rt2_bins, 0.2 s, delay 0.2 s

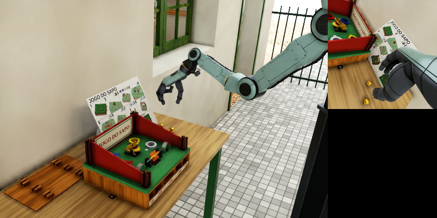R 452 -552 216, 1 1 -100, 98 -18 0, 55, tips 19 19 149, 31 93 150, 8 93 150, -14 49 80. Base. Camera 917 861 857, -27 -87 -42, -96 28 4

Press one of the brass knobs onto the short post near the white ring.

0 122 120 93 128 128 88 132 128 128 128 128 128 128 128 128 128 128 128 128 128 128 128
